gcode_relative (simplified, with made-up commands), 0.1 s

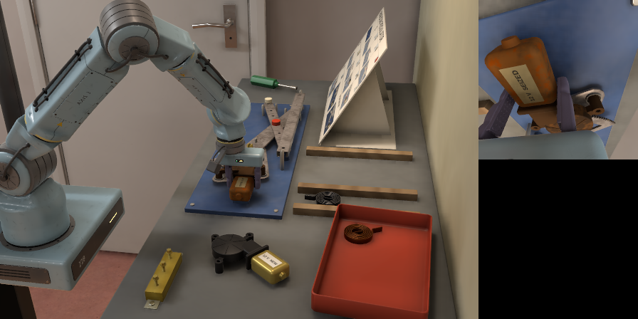R 479 197 35, 0 0 -100, -100 0 0, 57. Base. Camera 768 -1007 727, -19 87 -46, 98 20 -4

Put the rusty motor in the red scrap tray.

G91 G1 X1.5 Y0.1 Z-0.1 A0.0 B0.0 C0.0 S54.0
